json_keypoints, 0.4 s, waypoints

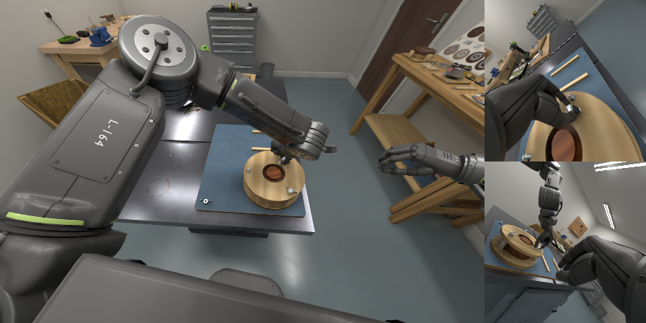R 441 -303 181, 24 52 -82, 35 74 58, 5, tips 13 31 104, 17 48 105, 3 49 105, -11 49 103, -23 51 92. L 495 -59 100, 0 0 -100, -94 -33 0, 8, tips 13 -24 105, 13 -54 106, 5 -37 62, -8 -34 55, -18 -32 50. Base. Camera 128 11 515, 62 12 -78, 18 -98 0
{"right": {"points": [412.0, -365.8, 278.9, 436.3, -312.1, 173.7, 445.2, -293.5, 188.1], "thumb": [12.5, 30.6, 104.3], "index": [17.4, 48.1, 105.2], "middle": [3.5, 48.6, 105.3], "ring": [-10.7, 49.3, 102.6], "little": [-22.7, 50.6, 92.0]}, "left": {"points": [494.8, -59.2, 220.4, 481.8, -64.1, 100.4, 508.4, -54.8, 100.4], "thumb": [12.9, -24.5, 104.8], "index": [12.9, -53.6, 105.5], "middle": [5.2, -36.9, 62.2], "ring": [-8.1, -33.8, 55.3], "little": [-18.3, -32.3, 49.9]}, "base": [0.0, 0.0, 0.000]}

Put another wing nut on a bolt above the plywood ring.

{"right": {"points": [412.2, -365.9, 278.7, 436.4, -312.2, 173.4, 445.3, -293.6, 188.0], "thumb": [12.8, 29.9, 104.1], "index": [17.3, 48.3, 105.3], "middle": [3.5, 48.7, 104.9], "ring": [-10.8, 49.2, 102.6], "little": [-22.6, 50.5, 92.0]}, "left": {"points": [495.0, -59.3, 218.3, 485.9, -62.8, 98.3, 504.7, -56.2, 98.3], "thumb": [12.8, -31.1, 104.9], "index": [13.3, -50.0, 105.6], "middle": [5.1, -36.6, 62.3], "ring": [-8.2, -33.8, 55.4], "little": [-18.2, -32.3, 50.0]}}
